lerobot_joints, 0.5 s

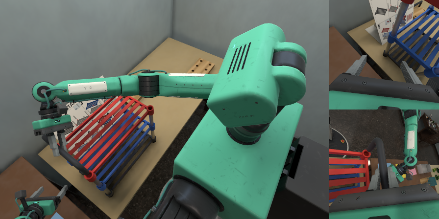R joints 75 -17 -59 49 -75 94 -128, 534 283 448, -58 51 -63, 0 77 63, 19. L joints 9 66 -19 99 -78 48 -52, 573 406 232, 46 -60 -65, -78 -62 1, 90. Torso joints 720. Base. Camera 83 291 1074, 33 -47 -82, -82 -57 0
{"right_j1.pos": 75.4, "right_j2.pos": -16.8, "right_j3.pos": -58.6, "right_j4.pos": 48.5, "right_j5.pos": -74.7, "right_j6.pos": 93.6, "right_j7.pos": -128.1, "right_grip.pos": 17, "left_j1.pos": 8.6, "left_j2.pos": 65.6, "left_j3.pos": -19.2, "left_j4.pos": 98.7, "left_j5.pos": -78.4, "left_j6.pos": 48.0, "left_j7.pos": -51.6, "left_grip.pos": 81, "t1.pos": 720.4, "forward.pos": 0.0, "left.pos": 0.0, "turn_left.pos": 0.0}

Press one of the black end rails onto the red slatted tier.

{"right_j1.pos": 74.3, "right_j2.pos": -16.8, "right_j3.pos": -59.0, "right_j4.pos": 47.6, "right_j5.pos": -74.9, "right_j6.pos": 93.2, "right_j7.pos": -129.7, "right_grip.pos": 0, "left_j1.pos": 8.7, "left_j2.pos": 65.5, "left_j3.pos": -19.3, "left_j4.pos": 98.7, "left_j5.pos": -78.4, "left_j6.pos": 48.1, "left_j7.pos": -51.6, "left_grip.pos": 81, "t1.pos": 720.4, "forward.pos": 0.0, "left.pos": 0.0, "turn_left.pos": 0.0}
